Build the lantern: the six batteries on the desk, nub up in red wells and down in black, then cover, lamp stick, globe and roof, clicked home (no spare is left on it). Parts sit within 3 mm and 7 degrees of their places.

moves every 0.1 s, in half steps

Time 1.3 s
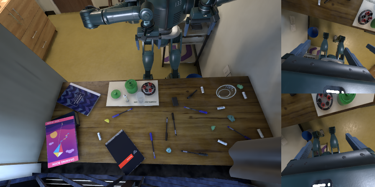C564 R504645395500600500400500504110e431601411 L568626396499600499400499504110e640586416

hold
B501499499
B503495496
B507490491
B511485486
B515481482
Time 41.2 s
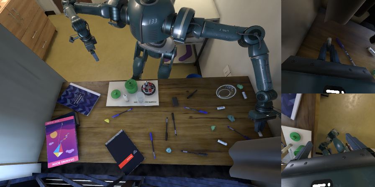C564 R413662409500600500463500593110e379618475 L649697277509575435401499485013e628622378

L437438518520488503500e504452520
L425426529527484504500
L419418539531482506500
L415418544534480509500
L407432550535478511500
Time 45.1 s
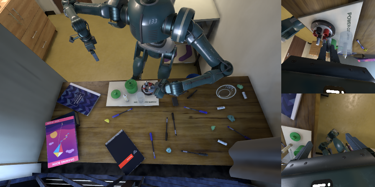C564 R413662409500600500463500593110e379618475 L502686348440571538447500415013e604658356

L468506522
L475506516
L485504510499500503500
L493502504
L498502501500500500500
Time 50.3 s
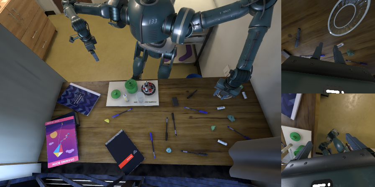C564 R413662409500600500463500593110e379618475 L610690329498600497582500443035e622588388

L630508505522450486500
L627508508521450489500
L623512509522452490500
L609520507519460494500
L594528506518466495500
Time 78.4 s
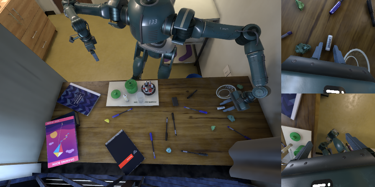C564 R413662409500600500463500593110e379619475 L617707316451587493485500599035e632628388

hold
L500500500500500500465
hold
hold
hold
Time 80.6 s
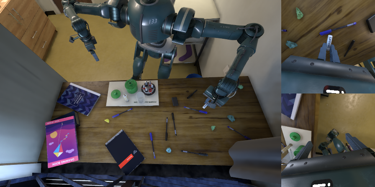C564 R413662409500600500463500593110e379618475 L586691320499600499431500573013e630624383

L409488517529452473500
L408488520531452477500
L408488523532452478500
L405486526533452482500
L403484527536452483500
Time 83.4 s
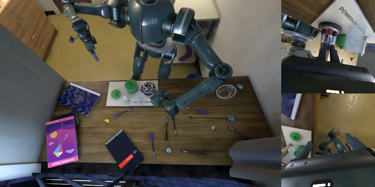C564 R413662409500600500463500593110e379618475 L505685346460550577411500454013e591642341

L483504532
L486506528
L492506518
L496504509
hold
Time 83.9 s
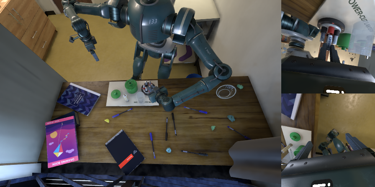C564 R413662409500600500463500593110e379618475 L502686352460550577411500454013e591643341

hold
hold
L500502500
L500506500
L501508502
L501510502
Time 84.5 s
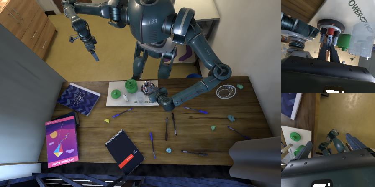C564 R413662409500600500463500593110e379618475 L502687352460550577411500454013e591644342

L500512500
L500512500
L499512498
L499512498
L499512498
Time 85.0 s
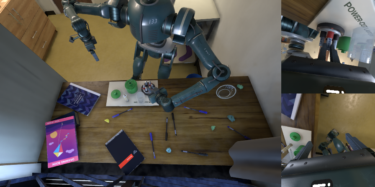C564 R413662409500600500463500593110e379618475 L502691353460550577411500454013e590645342

L499512498
L499510498
L499510498
hold
hold
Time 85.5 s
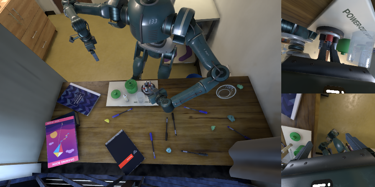C564 R413662409500600500463500593110e379618475 L502693353460550577411500454013e590646342

hold
L499500498500500500510
L499500498500500500506
L500500500
hold
L502500499
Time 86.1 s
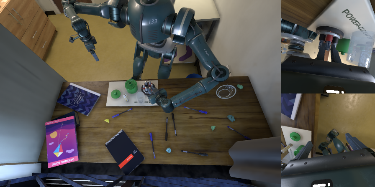C564 R413662409500600500463500593110e379618475 L502693352460550577411500454019e589646342

L503498496
L506490490496500497500
L510478481494500497500
L507462476485500492500
L498446479475500488500
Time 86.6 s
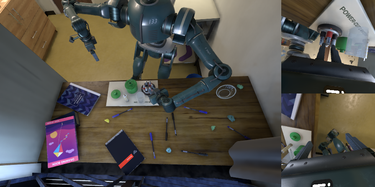C564 R413662409500600500463500593110e379618475 L504687348462557573411500454019e591643341

L478442494465500482500e489444483
L454450511455500476500e466440475
L429466529449500473540
L412484539444500471540
L406498544443500470540
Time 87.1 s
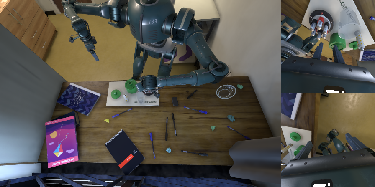C564 R413662409500600500463500593110e379618475 L488678354479589541411500454037e578629335

L403504543444500471540
L414514539447500474540
L434524529455498479540
L458528518466498484540
L477524508479500491540
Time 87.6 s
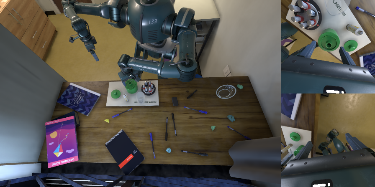C564 R413662409500600500463500593110e379618475 L470683362499600503412500453082e542619333

L492518502488500495532
L498510501
hold
hold
hold
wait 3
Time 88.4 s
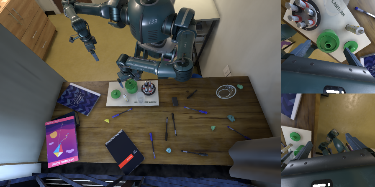C564 R413662409500600500463500593110e379618475 L470685362500600500412500453110e539619334

L500504500
L498508501
L497522504
L497534504502500499500e494512501
L499544503
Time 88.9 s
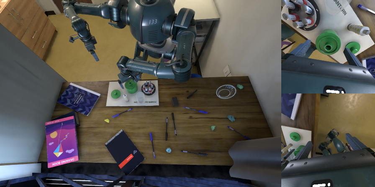C564 R413662409500600500463500593110e379619475 L469690362500600500412500453110e538621334

L500546500
L500542500
L500536500
L500522500
L500512500
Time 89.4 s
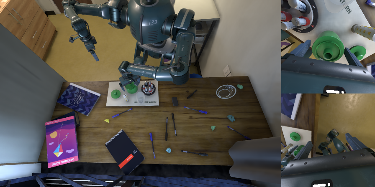C564 R413662409500600500463500593110e379619475 L469698362500600501412500453110e537626334

hold
hold
L500500500500500500460
L500500500500500500460
L500500500500500500460
L500500500500500500460
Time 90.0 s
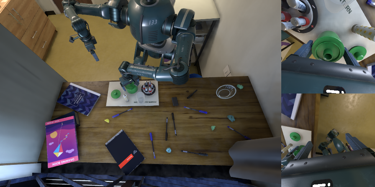C564 R413662409500600500463500593110e379619475 L469699362500600500412500453092e537626334

L500498500500500500460
L500498500500500500490
L500500500500500500490
L500500500500500500490
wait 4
L500496500
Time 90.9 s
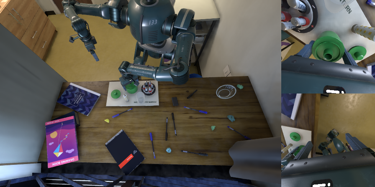C564 R413662409500600500463500593110e379619475 L469699362500600500412500453086e537626334

L500492500
L502478499498500501500
L502462499
L506440499
L514426497
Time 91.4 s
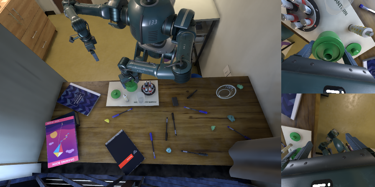C564 R413662409500600500463500593110e379619475 L470689362500600500412499453086e538622334

L536426494
L556434490
L580452489e579472494
L594472485e594480497
L595494487501502497500e598492500
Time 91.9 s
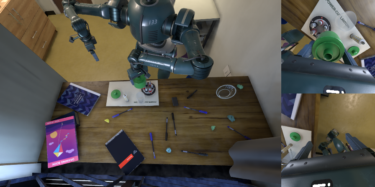C564 R413662409500600500463500593110e379619475 L488676360499600499412499453086e556614333

L583506489
L557510492
L533510494
L514508497
L504504500
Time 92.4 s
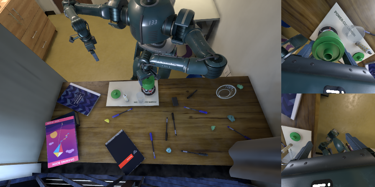C564 R413662409500600500463500593110e379619475 L499679358500600500411500454086e569615334

hold
hold
L500500500
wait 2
L500504500
L498508501
L499522503
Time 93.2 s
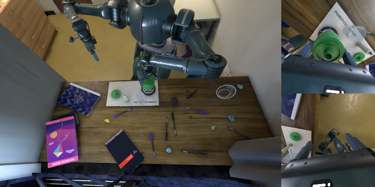C564 R413662409500600500463500593110e379619475 L499680358500600500411500454086e569616333

L497534504
L499546503
L499550503
L501542502
L500530500
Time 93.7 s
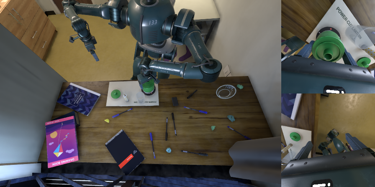C564 R413662409500600500463500593110e379619475 L499691359501600500411500454086e568622333

L500514500
L500506500
hold
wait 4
L500502500
L500506500
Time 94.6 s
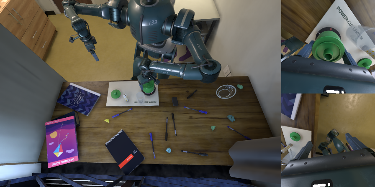C564 R413662409500600500463500593110e379619475 L499692359500600500411500454086e567623332

L500510500
L500512500
L500512500
L500512500
L500512500
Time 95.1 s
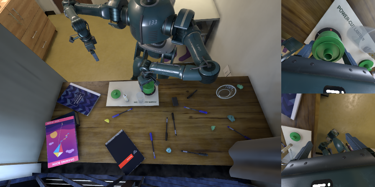C564 R413662409500600500463500593110e379619475 L499695359500600500411500454086e567625332

L499512498
L500514500
L500518500
L500524500
L500526500e497510499
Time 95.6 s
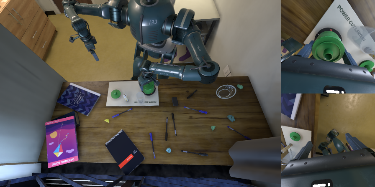C564 R413662409500600500463500593110e379619475 L499696359500600499411500454086e567625332

L500530500e493508499
L499500498e498502501
hold
hold
hold
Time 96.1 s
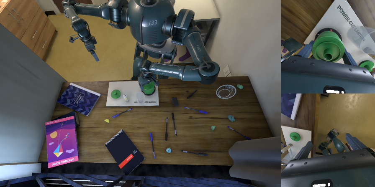C564 R413662409500600500463500593110e379619475 L499696359500600499411500454086e567625332

hold
hold
L498496501
L498492501
hold
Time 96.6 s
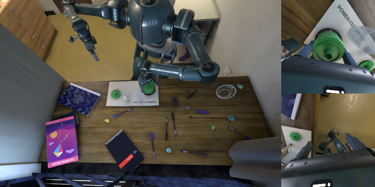C564 R413662409500600500463500593110e379619475 L499696359501600500411500454086e567625332

hold
hold
L500500500
L500504500500500500520
hold
hold
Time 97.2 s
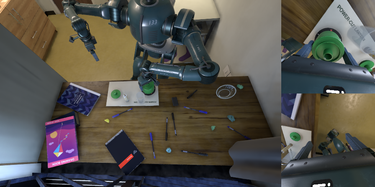C564 R413662409500600500463500593110e379619475 L499696359500600500411500454095e567625332

hold
hold
hold
hold
L500498500
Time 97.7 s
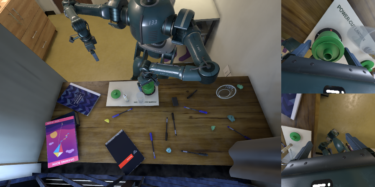C564 R413662409500600500463500593110e379619475 L499696359501600500411500454106e567625332

L500492500
L500482500
L500470500
L500456500500504500500
L499444498500508500500
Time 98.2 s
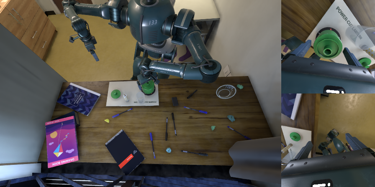C564 R413662409500600500463500593110e379619475 L499690359500600500411500455106e568622333

L490438494500516500500
L477438487500524500500
L452452474500534500500
L429468461500540500460e446480497
L410482451501546502460
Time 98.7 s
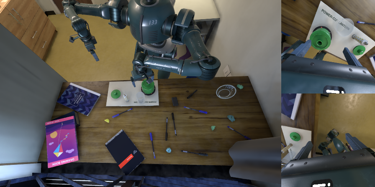C564 R413662409500600500463500593110e379619475 L490677354500600500403500478105e561616333

L400490445501548502460
L398498446500548500460
L403504448500546500461
L423514458500542500500
L444524469499534503500
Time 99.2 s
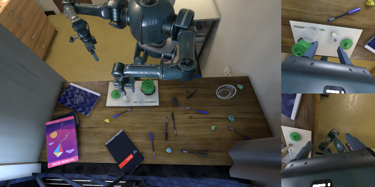C564 R413662409500600500463500593110e379619475 L466676341500600501402500518059e540618334

L467528481499522503500
L485522490498512501500
L496514497
L500506500500502500500
L500502500
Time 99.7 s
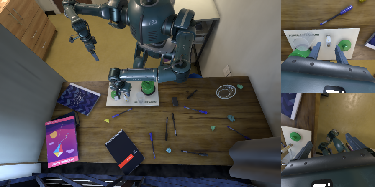C564 R413662409500600500463500593110e379619475 L461681338500600500404500530047e536621335

hold
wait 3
L498504501
L498512501
L499528503e500506500
L499542503498500501500
